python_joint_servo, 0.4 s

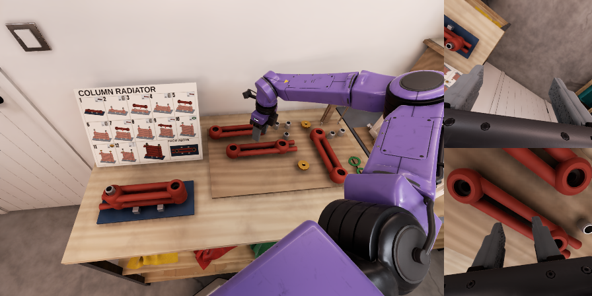R joints 126 71 34 95 78 79 -23, 481 -449 112, 0 1 -100, 30 -95 -1, 40. L joints 169 2 -19 86 33 -100 12, 469 372 460, 0 0 -100, 0 100 0, 94. Torso joints 835. Base. Head -33 52. Camera 113 -41 695, 52 -34 -78, -54 -84 0
right.servo_j([2.193, 1.234, 0.589, 1.665, 1.359, 1.380, -0.404])
right.gripper.move(0.040)
left.servo_j([2.955, 0.027, -0.330, 1.507, 0.574, -1.745, 0.204])
left.gripper.move(0.094)
torso.move(0.835)
base.move(0.000, 0.000, 0.000)
head.move(-0.575, 0.902)

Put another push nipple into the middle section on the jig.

right.servo_j([2.138, 1.311, 0.556, 1.410, 1.418, 1.345, -0.516])
head.move(-0.572, 0.901)
